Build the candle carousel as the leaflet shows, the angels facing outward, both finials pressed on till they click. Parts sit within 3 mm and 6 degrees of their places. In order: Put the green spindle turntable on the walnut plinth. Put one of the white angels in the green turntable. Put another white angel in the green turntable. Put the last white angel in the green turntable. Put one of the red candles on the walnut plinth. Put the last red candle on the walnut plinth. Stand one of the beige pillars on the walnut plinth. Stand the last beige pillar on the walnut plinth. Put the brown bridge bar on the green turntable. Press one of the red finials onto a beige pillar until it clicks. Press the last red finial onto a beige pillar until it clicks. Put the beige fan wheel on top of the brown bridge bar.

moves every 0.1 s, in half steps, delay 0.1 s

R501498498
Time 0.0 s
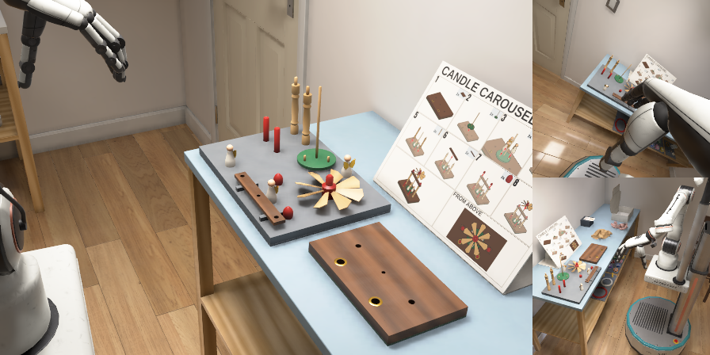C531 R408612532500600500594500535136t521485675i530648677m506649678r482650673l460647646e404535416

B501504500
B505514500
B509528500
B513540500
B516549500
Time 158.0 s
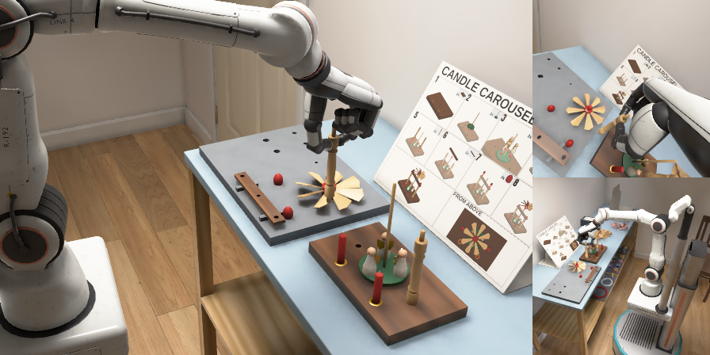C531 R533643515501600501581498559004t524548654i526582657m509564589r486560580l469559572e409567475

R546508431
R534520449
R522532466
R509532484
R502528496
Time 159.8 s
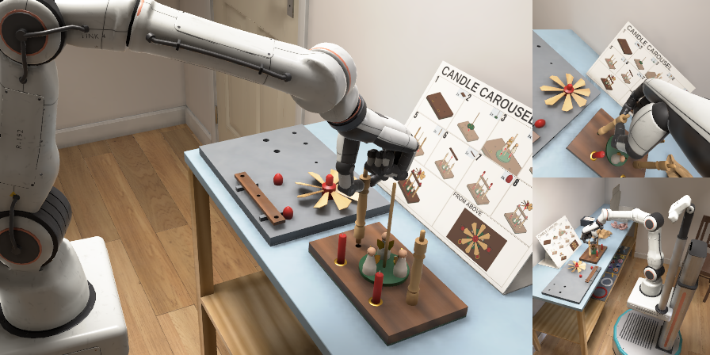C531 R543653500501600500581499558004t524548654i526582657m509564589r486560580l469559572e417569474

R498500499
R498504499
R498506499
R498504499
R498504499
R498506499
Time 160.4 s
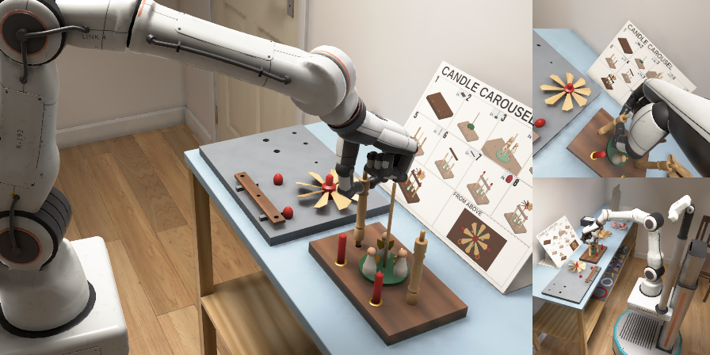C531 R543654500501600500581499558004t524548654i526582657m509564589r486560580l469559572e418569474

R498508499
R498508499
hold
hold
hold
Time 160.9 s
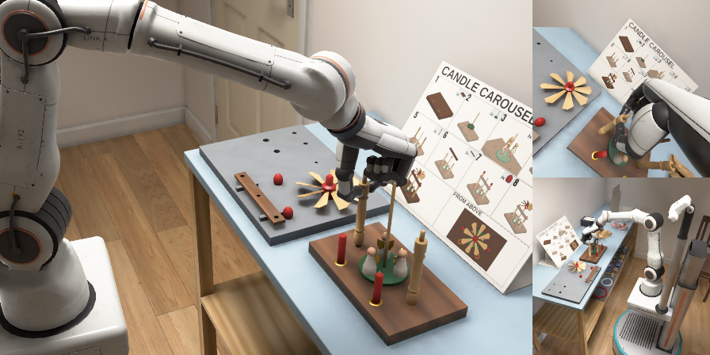C531 R543656500501600500581499558004t524548654i526582657m509564589r486560580l469559572e418569474

R498504499
R498510499
R498512499
R498510499
hold
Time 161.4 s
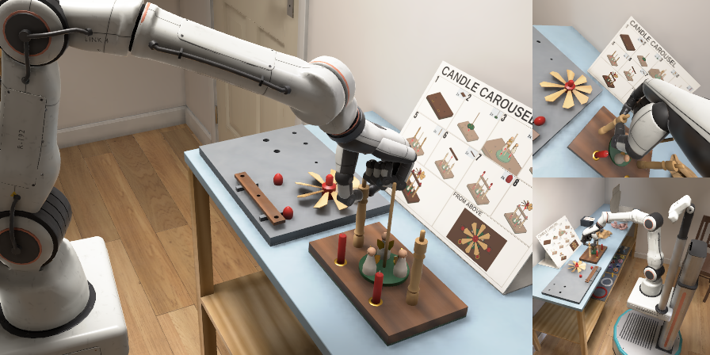C531 R543659500501600500581499558004t524548654i526582657m509564589r486560580l469559572e418569474

hold
Rt501507497i501492496
Rt500502499i500497499
Rt500499500i500501500
Rt500499500
Rt500499500i500502500
Rt500498500i500502500
Rt500494501i499507500m500499502r500499502l500499502
Rt500493500i499508499m500499508r501496504
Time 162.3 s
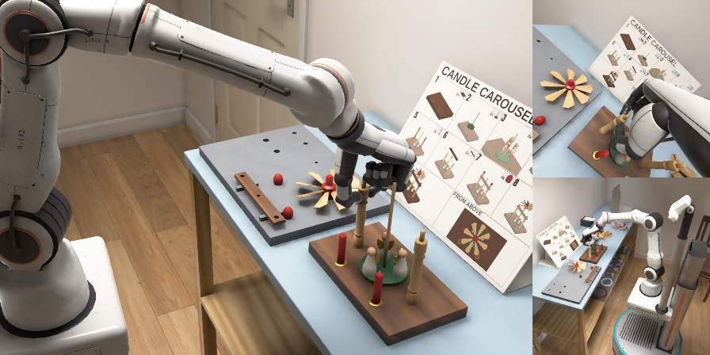C531 R543659500501600500581499558009t524544654i525586657m509564589r486560580l469559572e418569474

Rt500497500i499506500m500497510r500498508l501497507
Rm500499510r500499506l501499505
Rm500500507r500500504l502497505
Rt500501500m500501505r500500503l501498504
Rr500500503
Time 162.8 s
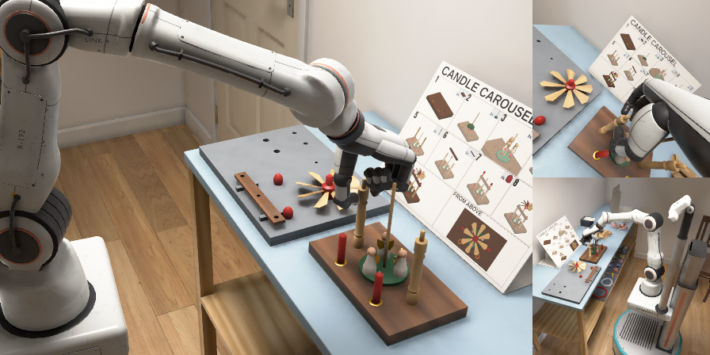C531 R543659500501600500581499558016t524540655i524593657m509561603r486557588l470555580e418569474

Ri500499500r500500503l500500502
Rm500500501r500500503l500501502
R500496500t500497500i500503499r500500503
R500482500t500496500i500504499l500501502
R496466500
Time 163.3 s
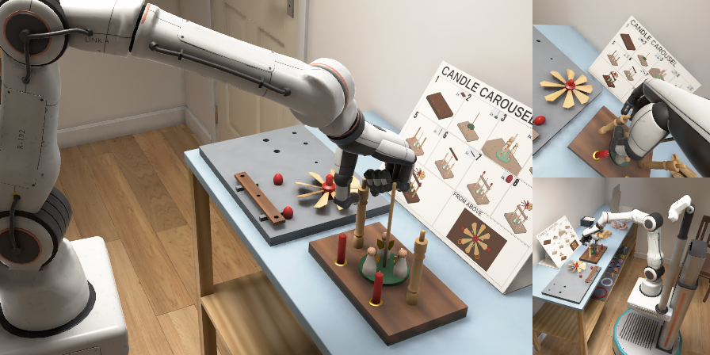C531 R543659500501600500581499558018t524539655i524595656m509562605r486557593l469555584e418569474

R482456512t500498500
R465460524500502500500
R444490541500506500500
R431524550500508500500
R425542554499508502500
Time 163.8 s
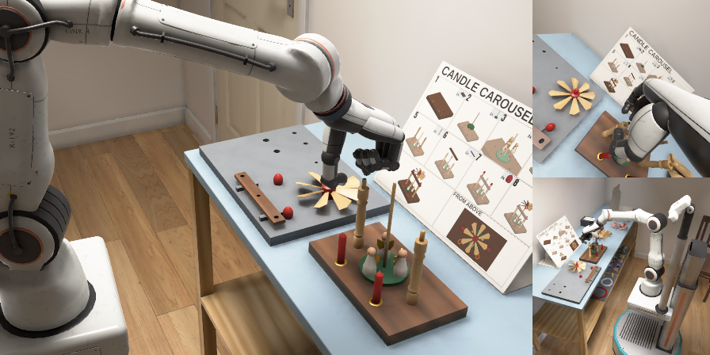C531 R534653507502600501583498556022t524536655i524597656m509562605r486557594l469556585e406567475

R425544554499508502500
R425544554500508500500
R425546554502508501500
R425546554502508501500
R425546554499506502500
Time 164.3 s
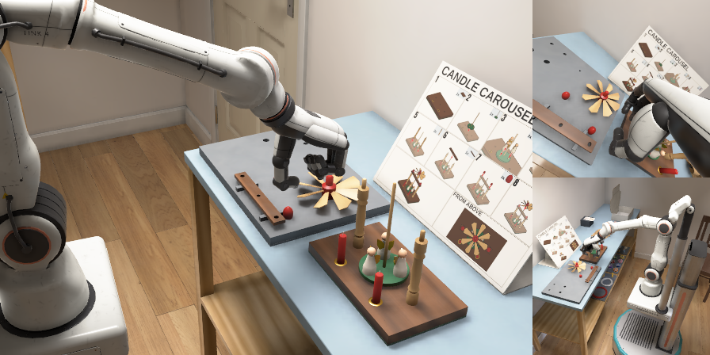C531 R514665522501600500587499549022t524536655i524597656m509562605r486557594l469556585e393567472

R429542551499506502500
R438538547501508503500
R447534540
R460530530502504501500
R477526518
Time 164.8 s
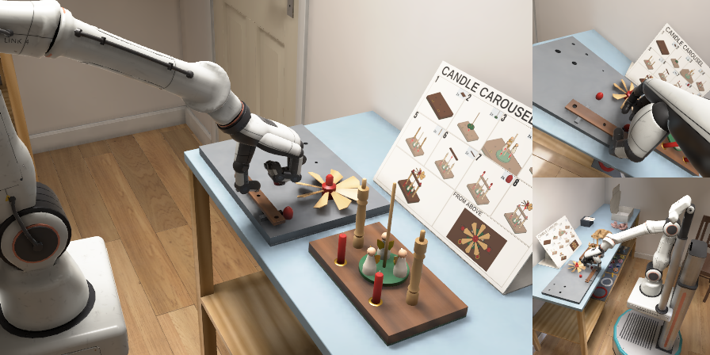C531 R497676534501600499590500543022t524536655i524597656m509562605r486557594l469556585e389568468

R490522507
R497514501
hold
hold
hold
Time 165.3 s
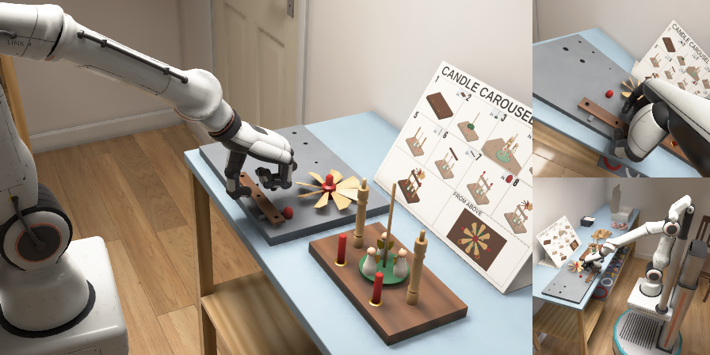C531 R495680536501600500591500542022t524536655i524597656m509562605r486557594l469556585e390568468

hold
hold
R501500498
hold
R501500498
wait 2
R499506497
R499512497
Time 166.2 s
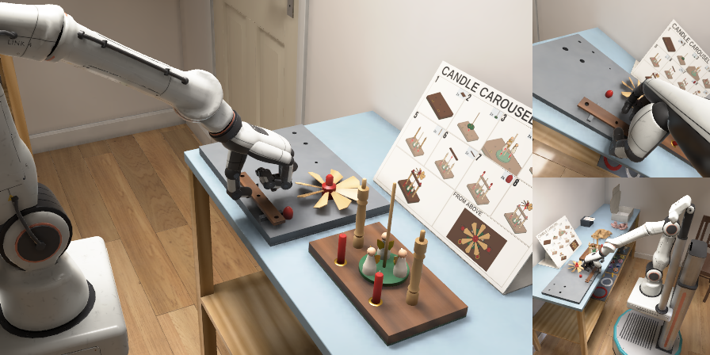C531 R495680536501600500591500542022t524536655i524597656m509562605r486557594l469556585e391568468

R499516497
R498516499
R500514500
R501512498
R499510497
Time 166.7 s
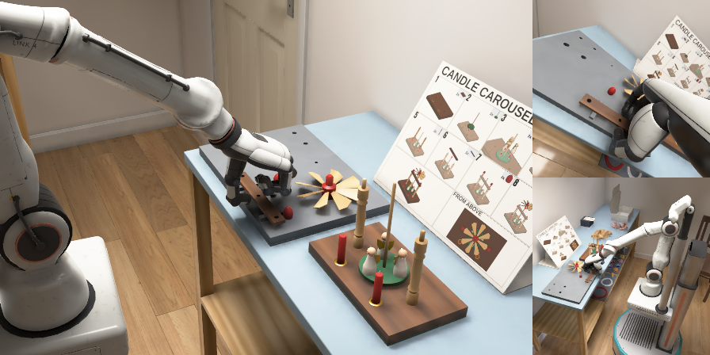C531 R495685536501600500591500542022t524536655i524597656m509562605r486557594l469556585e393567470

R499506497
hold
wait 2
Rt500507500i500496500
R500500500
Ri500496501
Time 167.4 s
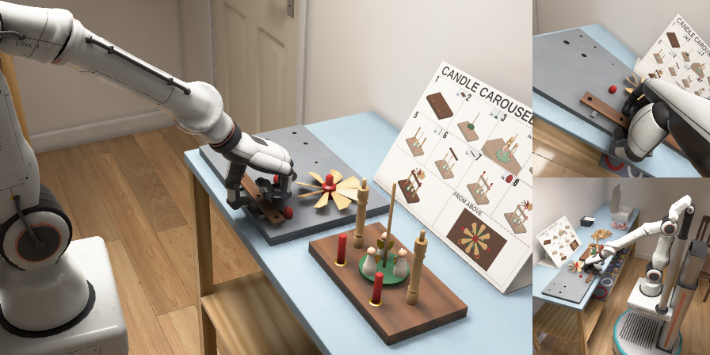C531 R495686536501600500591500542017t524540655i524595656m509562605r486557594l469556585e393567470

Rt500501500i500496500
Ri500495500
Rt501501500i501495500
Rt501503500i501495500
Ri500498500
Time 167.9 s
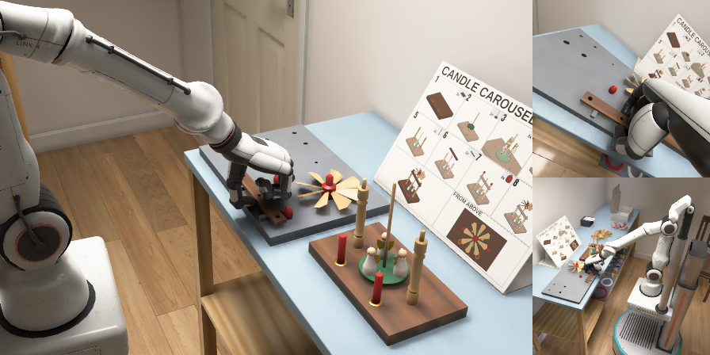C531 R495686536501600500591500542011t524543655i525589657m509562605r486557594l469556585e393567470

Rt500501499i500498499r500500499
Rt500505497i501494497m500500496r500501496l501500497
Rt501509496i502490495m500499495r500500496l501501496
Rt501510496i502490495m500500495r500500496
Rt501511497i502489496m500500495r500500496l501501496
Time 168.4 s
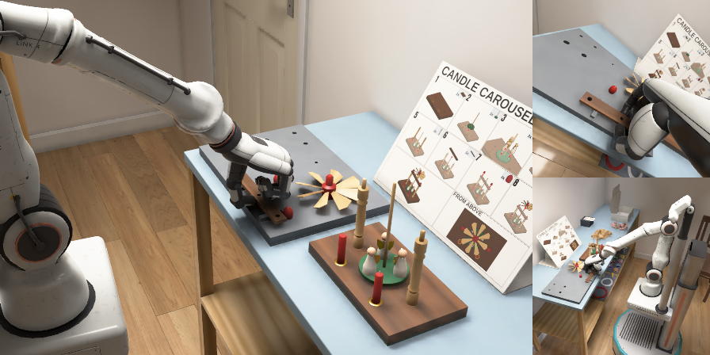C531 R495686536501600500591500542008t524545654i525586656m509561600r486557590l470557581e393567470

Rm500500496r500500496
Rm500500496r500501496l501501497
Rt501510496m500500496r500501496l500501497
Rm500500496r499501496l500501497
R501494498m500500496r499501496l500501497
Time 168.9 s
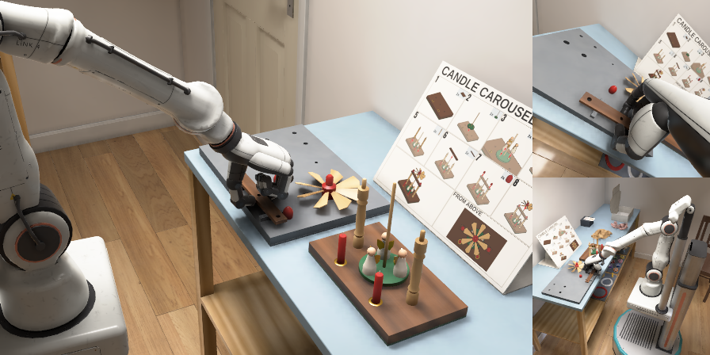C531 R495686536501600500591500542008t524545654i526586657m509561593r486558583l470558576e393567470

R498484499
R498470499m500502498r500502498l500501498
R501454498
R503456499
R500478500m500501499r499502499l500500499
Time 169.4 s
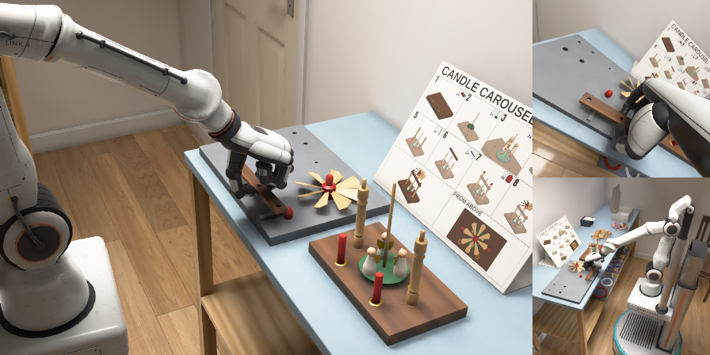C531 R495678536501600500591499542009t524545654i526586657m509563590r486560580l469560573e389568467

R498496499499500502500
hold
hold
R502482496
R504464491
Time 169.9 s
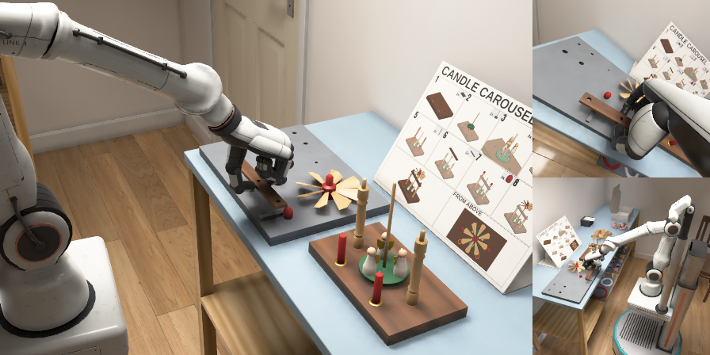C531 R495676535500600499591500542009t524545654i526586657m509564589r485561579l468560572e388568467

R509456471
R515458447500502500500
R522458427
R528460412
R532462409500500500500
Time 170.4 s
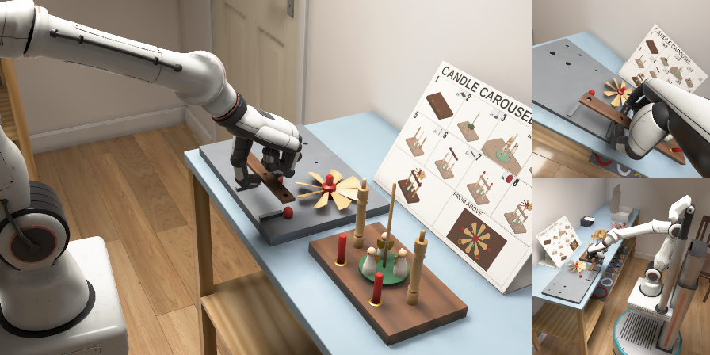C531 R500664520501600501591499542009t524545654i526586657m509564589r485561579l468560572e380569467

R537462412500502500500
R545460415
R552460418
R559460426498500499500
R568460432
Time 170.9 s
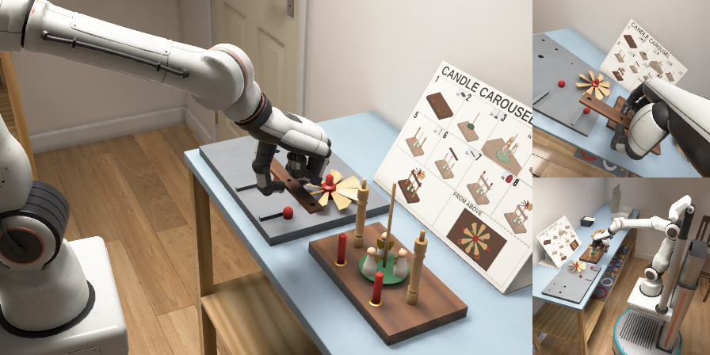C531 R513653498501600502591498542009t524545654i526586657m509564589r485561579l468560572e383568473

R577460440498502499500
R579462450
R582462458499502497500
R586462464
R586464470
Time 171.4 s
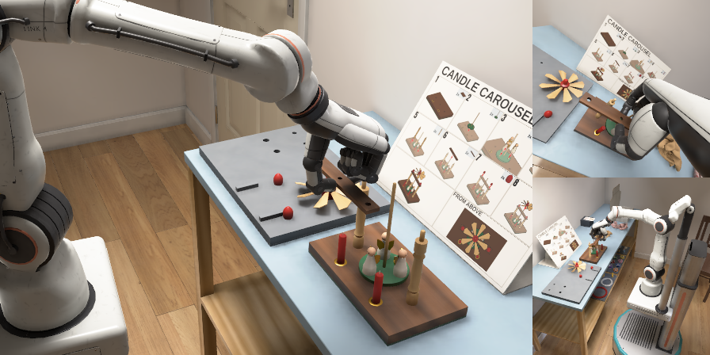C531 R536642485502600502591498541009t524545654i526586657m509564589r485561579l468560572e404567474

R577468475
R565474483500502496500
R552480486
R532496492
R514510498
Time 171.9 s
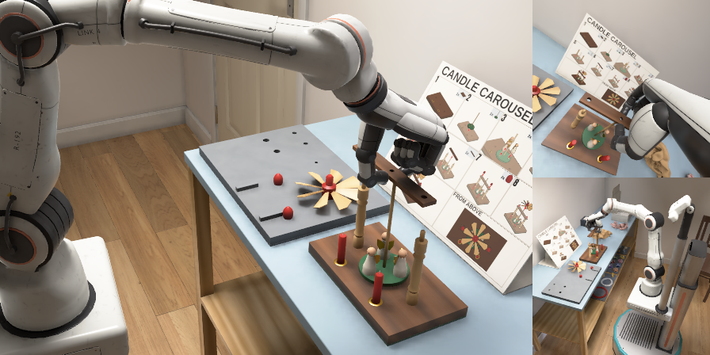C531 R552637480502600502592497540009t524545654i526586657m509564589r485561579l468560572e420569472

R503510499501500498500t502510496
hold
hold
hold
hold
hold
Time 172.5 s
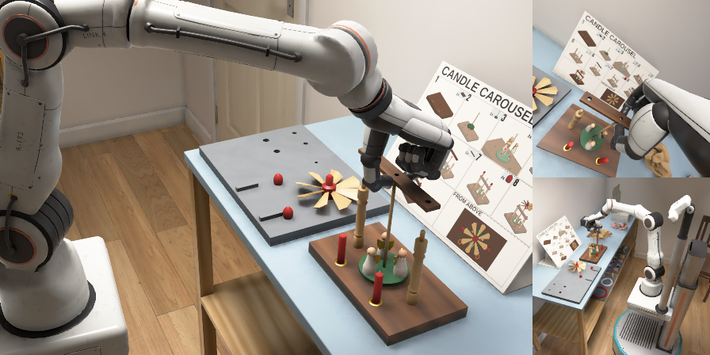C531 R553639480503600502592496540009t525545654i526586657m509564589r485561579l468560572e420569472

R497498501
hold
R497498501
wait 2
R496502498501498498500
R495504498501496498500
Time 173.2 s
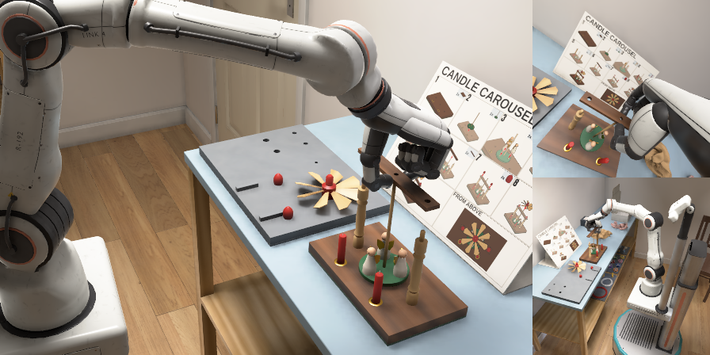C531 R553639481503600502591496541009t525545654i526586657m509564589r485561579l468560572e420569472

R496504498
R498504499501498498500
R498506499
R498506499
R497506501
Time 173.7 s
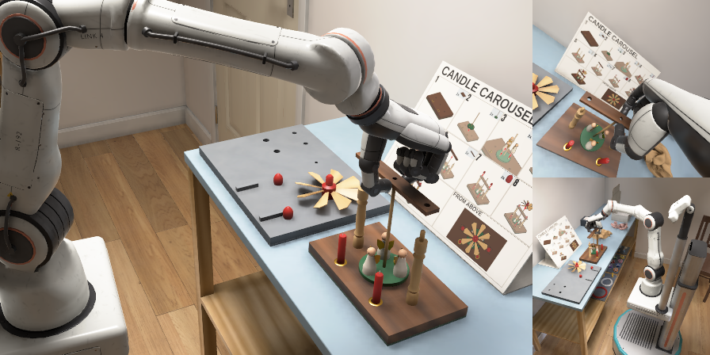C531 R552641480504600503590495542009t525545654i526586657m509564589r485561579l468560572e419569472

R497506501
R498504499
hold
hold
hold
R498508499497502503500
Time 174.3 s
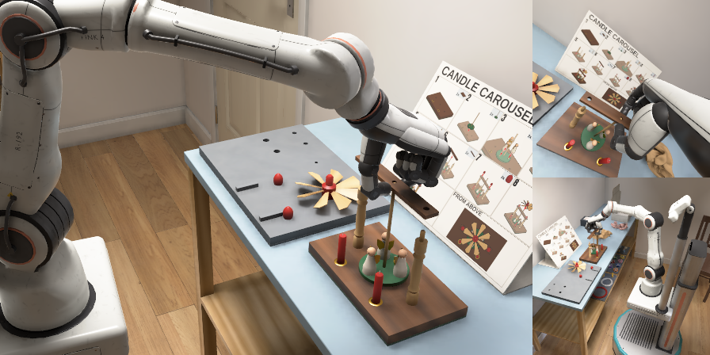C531 R552642480504600503590495542009t525545654i526586657m509564589r485561579l468560572e420569472

R500520500494502504500
R500526500
R498524499
R496518498
R498514499
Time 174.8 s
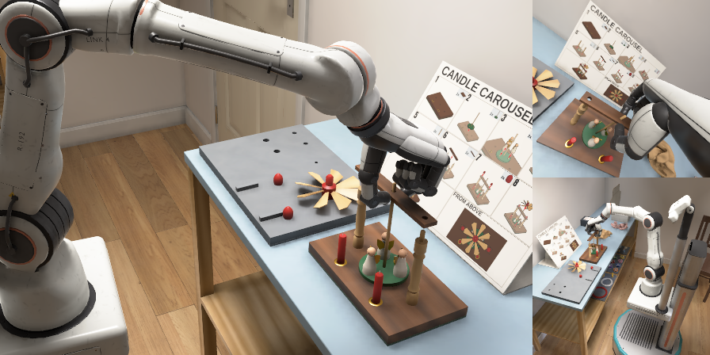C531 R552648480502600500591498542009t525545654i526586657m509564589r485561579l468560572e421570472

R498508499
R498506499
R498504499
R498506499
R498508499
